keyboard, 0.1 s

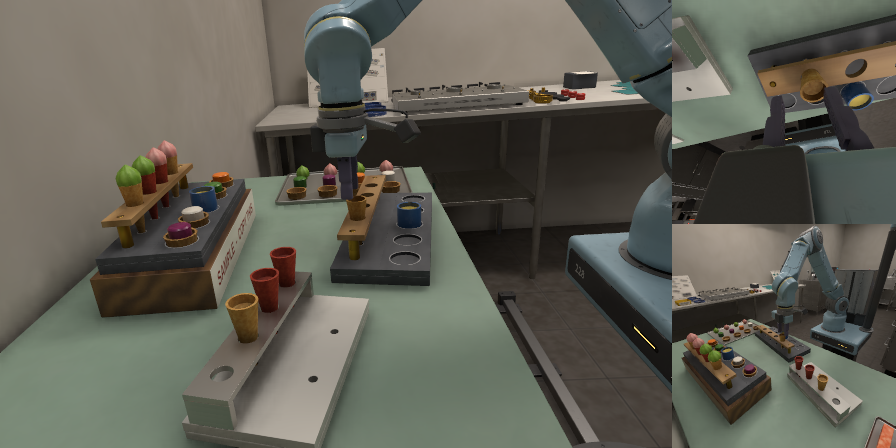R 1 201 638, 0 100 -1, 19 1 98, 40. Base. Camera 1186, -3 37 93, 100 8 0

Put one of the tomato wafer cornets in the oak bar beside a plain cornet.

> a9 r2 s19
